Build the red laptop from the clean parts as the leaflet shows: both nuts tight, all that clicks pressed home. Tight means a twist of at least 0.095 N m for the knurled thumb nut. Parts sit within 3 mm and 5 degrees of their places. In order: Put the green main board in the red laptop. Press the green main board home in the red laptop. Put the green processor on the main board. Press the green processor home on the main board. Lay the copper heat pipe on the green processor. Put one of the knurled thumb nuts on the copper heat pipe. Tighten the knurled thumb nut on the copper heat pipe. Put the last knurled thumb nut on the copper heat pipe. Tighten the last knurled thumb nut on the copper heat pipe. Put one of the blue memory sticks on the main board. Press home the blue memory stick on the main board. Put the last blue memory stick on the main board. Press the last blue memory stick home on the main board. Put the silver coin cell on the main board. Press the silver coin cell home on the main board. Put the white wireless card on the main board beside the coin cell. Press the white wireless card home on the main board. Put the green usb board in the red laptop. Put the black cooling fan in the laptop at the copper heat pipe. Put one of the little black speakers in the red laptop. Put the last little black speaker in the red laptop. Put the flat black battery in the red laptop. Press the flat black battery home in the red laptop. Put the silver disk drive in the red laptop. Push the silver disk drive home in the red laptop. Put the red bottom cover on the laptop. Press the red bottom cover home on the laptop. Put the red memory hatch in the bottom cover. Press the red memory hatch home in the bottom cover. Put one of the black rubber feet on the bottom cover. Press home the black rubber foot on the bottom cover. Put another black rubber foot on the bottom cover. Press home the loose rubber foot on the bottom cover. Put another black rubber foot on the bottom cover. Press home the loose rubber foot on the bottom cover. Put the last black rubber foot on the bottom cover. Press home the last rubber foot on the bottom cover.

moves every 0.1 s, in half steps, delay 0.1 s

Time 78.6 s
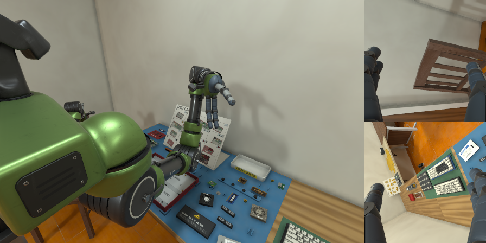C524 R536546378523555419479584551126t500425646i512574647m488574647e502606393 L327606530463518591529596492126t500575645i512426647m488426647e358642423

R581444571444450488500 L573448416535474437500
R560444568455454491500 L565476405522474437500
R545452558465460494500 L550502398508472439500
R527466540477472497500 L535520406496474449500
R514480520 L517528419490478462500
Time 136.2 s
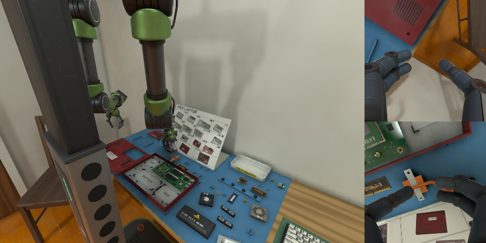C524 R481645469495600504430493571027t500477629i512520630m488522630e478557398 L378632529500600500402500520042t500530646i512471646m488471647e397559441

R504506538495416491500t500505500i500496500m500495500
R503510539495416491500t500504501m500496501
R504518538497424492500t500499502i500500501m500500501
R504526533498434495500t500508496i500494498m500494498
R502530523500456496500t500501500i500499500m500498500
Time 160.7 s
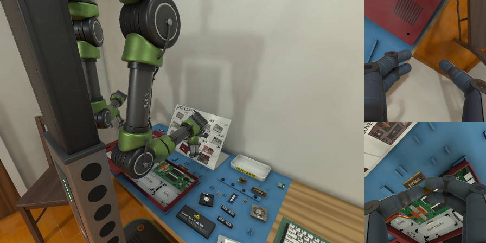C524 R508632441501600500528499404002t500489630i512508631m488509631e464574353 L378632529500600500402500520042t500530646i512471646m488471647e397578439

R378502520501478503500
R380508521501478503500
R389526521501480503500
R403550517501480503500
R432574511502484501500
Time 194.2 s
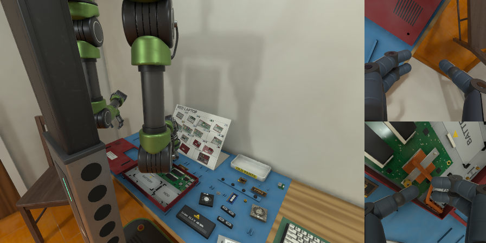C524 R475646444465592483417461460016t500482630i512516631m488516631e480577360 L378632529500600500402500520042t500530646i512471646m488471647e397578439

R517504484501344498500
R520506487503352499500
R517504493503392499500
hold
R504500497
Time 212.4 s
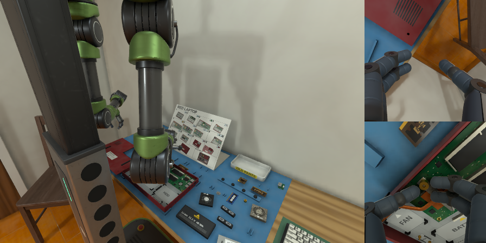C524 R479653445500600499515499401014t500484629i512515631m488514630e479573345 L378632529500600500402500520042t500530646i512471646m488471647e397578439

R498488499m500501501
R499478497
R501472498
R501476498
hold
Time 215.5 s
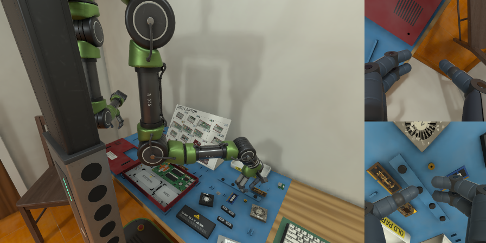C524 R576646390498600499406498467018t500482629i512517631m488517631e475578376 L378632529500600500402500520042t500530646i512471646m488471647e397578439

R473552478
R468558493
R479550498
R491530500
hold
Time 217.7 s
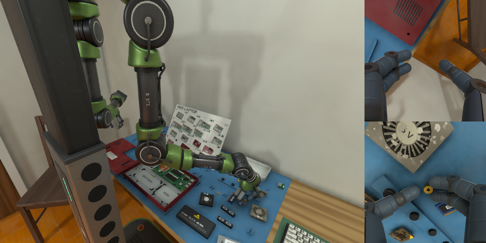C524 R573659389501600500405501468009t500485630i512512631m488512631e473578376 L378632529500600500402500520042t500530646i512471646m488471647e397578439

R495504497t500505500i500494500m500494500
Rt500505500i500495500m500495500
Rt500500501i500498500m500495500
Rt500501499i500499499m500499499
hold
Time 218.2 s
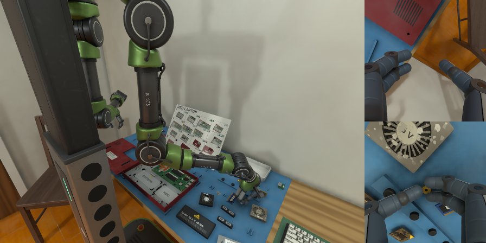C524 R573659389501600500405501468003t500488630i512508631m488507631e473578376 L378632529500600500402500520042t500530646i512471646m488471647e397578439

R496506498i500500499
R496508498t500503499i500499499m500499499
hold
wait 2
R495498497
R495490497
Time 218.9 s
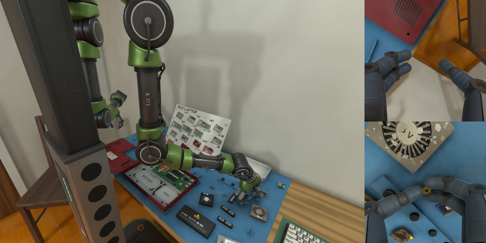C524 R573659389501600500405501468002t500488628i512508630m488507631e473578376 L378632529500600500402500520042t500530646i512471646m488471647e397578439

R496480498
R500466500
R507444499497500501500
R515428501
R533432505494498504500
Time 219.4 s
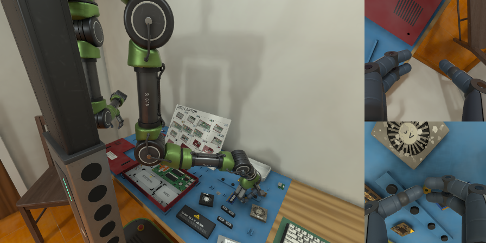C524 R573653389500600499405500468002t500489629i512508630m488508631e472578376 L378632529500600500402500520042t500530646i512471646m488471647e397578439

R541450511493494505500
R505472527490488506500
R455488540490482506500
R412496552489476508500
R394498557489472508500
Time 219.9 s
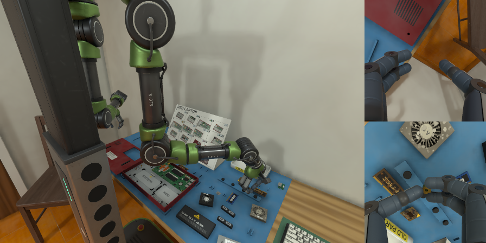C524 R571645395497600493409494460002t500489629i512508630m488508631e473578375 L378632529500600500402500520042t500530646i512471646m488471647e397578439

R386500560488470510500
R388502561488468510500
R389502559489464513500
R388502556491462513500
R387502553494460513500
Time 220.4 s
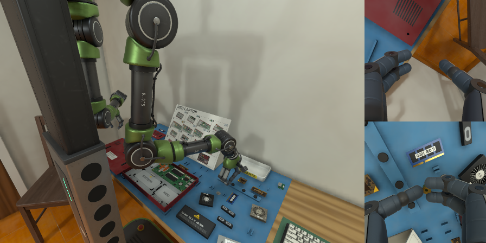C524 R551646406493598483420485442002t500489629i512508630m488508631e462576368 L378632529500600500402500520042t500530646i512471646m488471647e397578439

R386500551498458513500
R386500546502454510500
R388498541506452510500
R393500536509452509500
R399498533512452508500
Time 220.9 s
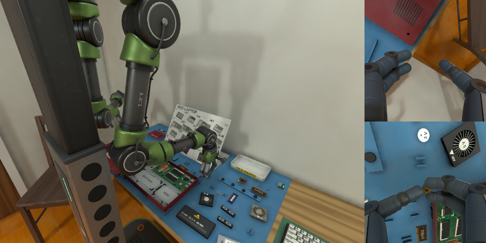C524 R528646416492598480443479421002t500489629i512508630m488508631e457573356 L378632529500600500402500520042t500530646i512471646m488471647e397578439

R405498529514452507500
R410498525515452505500
R413498522515452505500
R416498521516454503500
R418498522514452503500
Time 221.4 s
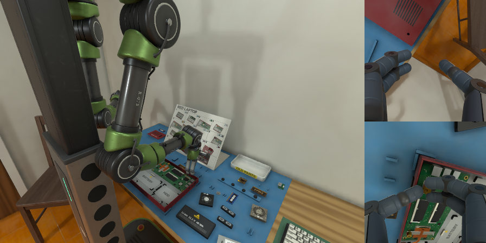C524 R509645422495599486474485405002t500489629i512508630m488508631e456570344 L378632529500600500402500520042t500530646i512471646m488471647e397578439

R419498520514452503500
R421498521513452502500
R419500520513452502500
R418500522511452501500
R415498523511452501500
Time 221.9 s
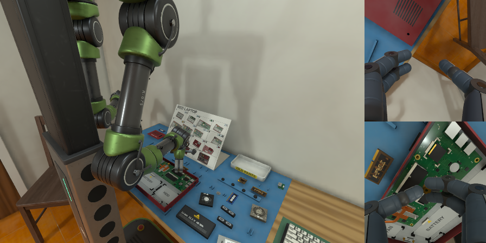C524 R491645427498600494511494401002t500489629i512508630m488508631e464567335 L378632529500600500402500520042t500530646i512471646m488471647e397578439

R412500524509452500500
R410502525509452500500
R411508527509456500500
R418516526506462501500
R439522519504474500500
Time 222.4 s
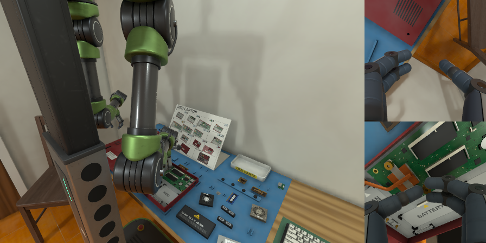C524 R473646432500600499542500409002t500489629i512508630m488508631e479568333 L378632529500600500402500520042t500530646i512471646m488471647e397578439

R466526510502484501500
R485520504
hold
hold
hold
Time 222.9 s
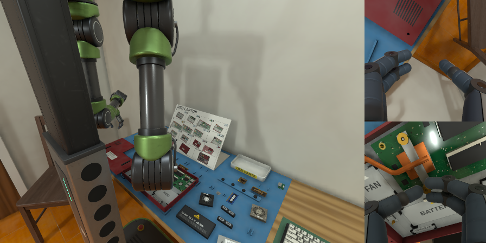C524 R468650434500600500548500412002t500489629i512508630m488508631e482569336 L378632529500600500402500520042t500530646i512471646m488471647e397578439

hold
R501502498
R501504498
R501508498
R501510498
R501510498
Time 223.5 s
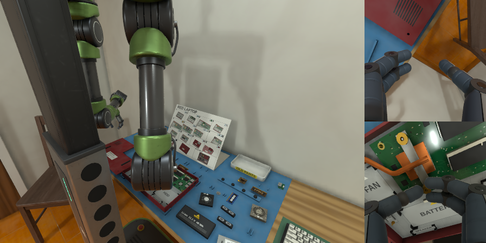C524 R469651434499600500548500412002t500489629i512508630m488508631e482569336 L378632529500600500402500520042t500530646i512471646m488471647e397578439

R501510498
R500508500
R500506500
hold
hold
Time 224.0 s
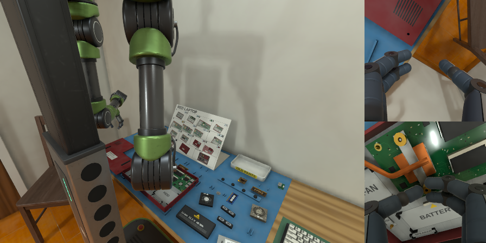C524 R469653434499600500548500412002t500489629i512508630m488508631e482570336 L378632529500600500402500520042t500530646i512471646m488471647e397578439

hold
Rt500501500i500499500
Rt500499500i500499500m500499500
Rt500498500i500502500m500502500
Rt500497500i500503500m500503500
Rt500496500i500505500m500505500
Rt500496500i500507500m500508500
Rm500506500
hold
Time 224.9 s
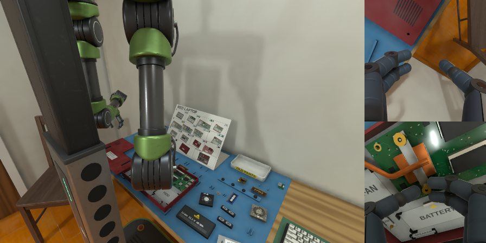C524 R469653434499600500548500412013t500484629i512514630m488514631e482570336 L378632529500600500402500520042t500530646i512471646m488471647e397578439

Rm500501500
hold
R499498497
R499494497
R499484497
R500474500
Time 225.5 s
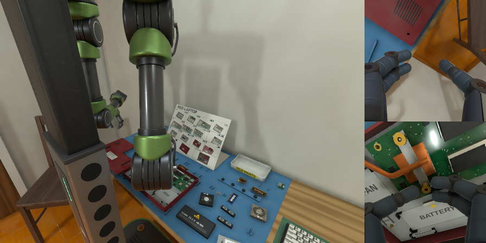C524 R469652433499600500548500412016t500483629i512516630m488516631e482569336 L378632529500600500402500520042t500530646i512471646m488471647e397578439

R500472500
R500480500
hold
hold
hold
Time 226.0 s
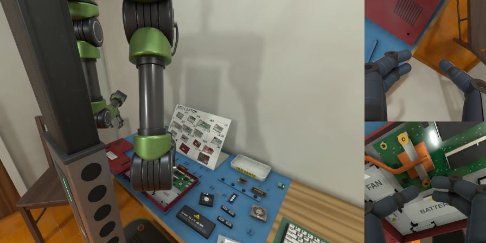C524 R469648434499600500548500412016t500483629i512516630m488516631e482569335 L378632529500600500402500520042t500530646i512471646m488471647e397578439

hold
R499482497500494500500
R499468497500482500500
R500468496497448496500
R499478497496414496500
R498488499496388494500
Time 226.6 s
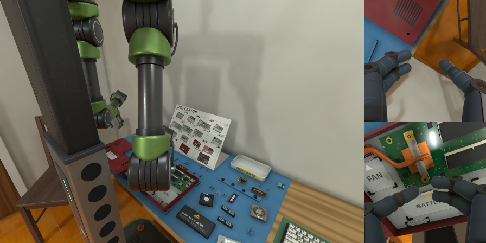C524 R469644433501600499567498426016t500483629i512516630m488516631e480569336 L378632529500600500402500520042t500530646i512471646m488471647e397578439

R497492501496376494500
R498496499496372494500
R498496499496372494500
R499496497499372493500
R499498497502372492500
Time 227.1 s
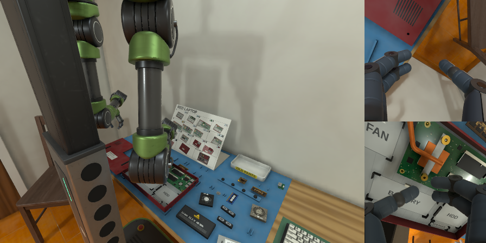C524 R469643433508600502599492514016t500483629i512516630m488516631e479574348 L378632529500600500402500520042t500530646i512471646m488471647e397578439

R498498495504372491500
R498500495509372491500
R497502492512374488500
R497504492516374490500
R500504491519374489500
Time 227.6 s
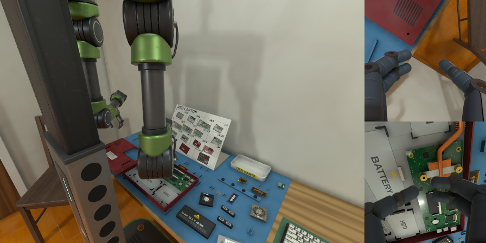C524 R469643432508598516558482580016t500483629i512516630m488516631e482575352 L378632529500600500402500520042t500530646i512471646m488471647e397578439

R502504492518374491500
R502500492515374492500
R503498495508374493500
R502494496504372493500
R503494499501372494500
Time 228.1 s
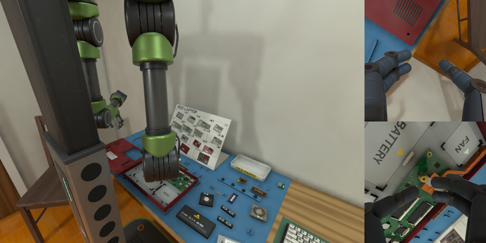C524 R469643432490596526465472590016t500483629i512516630m488516631e485574349 L378632529500600500402500520042t500530646i512471646m488471647e397578439

R503494499497372496500
R501494498495372497500
R501494498496372498500
R501494498497372501500
R502496496498372504500
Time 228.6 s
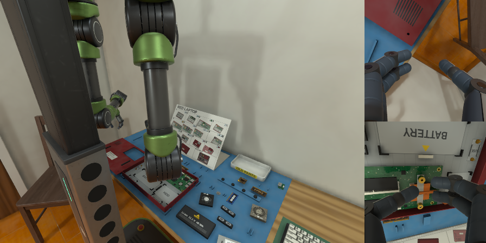C524 R469642432476596510411474537016t500483629i512516630m488516631e486574349 L378632529500600500402500520042t500530646i512471646m488471647e397578439

R502498496500372504500
R502498496499372506500
R501500498499372506500
R500500500498372508500
R500500500496372507500
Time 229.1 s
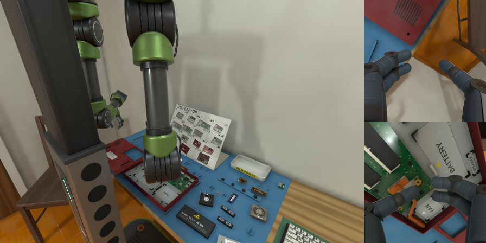C524 R469642431474595481422468446016t500483629i512516630m488516631e485574348 L378632529500600500402500520042t500530646i512471646m488471647e397578439

R498500499495372506500
R499500497496372504500
R499500493495378502500
R498504490495388502500
R497512487497422501500
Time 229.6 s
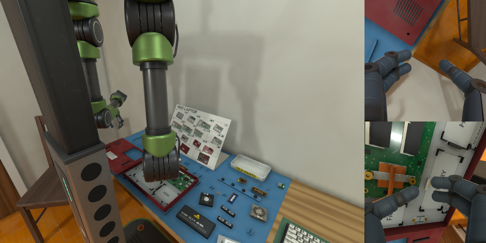C524 R469642430497593463489463408016t500483629i512516630m488516631e485574349 L378632529500600500402500520042t500530646i512471646m488471647e397578439

R500522487499456502500
R501520489
hold
hold
hold
